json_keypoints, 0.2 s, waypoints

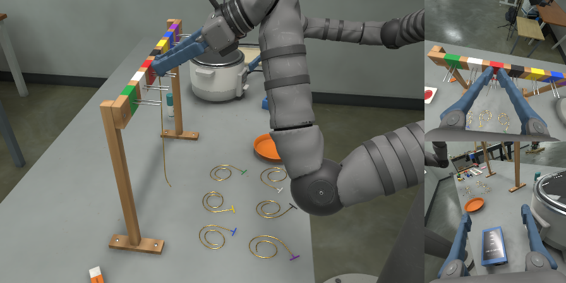R 561 -295 137, 21 92 -33, 97 -24 -8, 124. L 679 251 371, 82 16 -55, 20 -98 0, 11. Camera 363 842 668, 27 -76 -59, -94 -33 -1
{"right": {"points": [536.0, -406.1, 175.6, 491.2, -277.9, 142.2, 630.4, -312.9, 131.0]}, "left": {"points": [581.0, 231.2, 437.8, 681.9, 235.7, 371.2, 675.8, 266.1, 371.3]}}

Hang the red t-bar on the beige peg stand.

{"left": {"points": [580.9, 231.2, 439.8, 681.6, 237.1, 373.3, 676.1, 264.6, 373.3]}}
